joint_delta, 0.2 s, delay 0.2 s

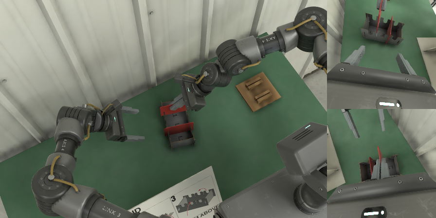R joints 87 14 -99 99 -41 -10 -85, 528 82 133, 17 62 -77, 96 -27 0, 1. L joints 87 43 -109 82 -44 44 -146, 538 217 101, -20 -72 -67, -96 27 0, 90. Torso joints 784. Camera 14 324 1423, 37 -15 -92, -46 -88 -5

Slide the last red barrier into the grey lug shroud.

R474499488482520495467499
